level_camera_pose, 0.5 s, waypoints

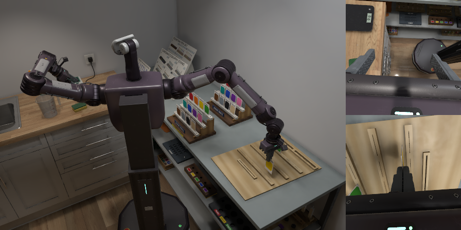R 446 1039 1077, 0 100 0, -92 0 -40, 0. L -634 802 1552, 58 77 27, 42 0 -91, 110. Base. Camera 1162, -3 57 82, 100 5 0
R611760519500600500408500460000 L342701638558577527542500409110 B500500500

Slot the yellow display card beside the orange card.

R621754568498600499409498458000 L342701639558577527542500409110
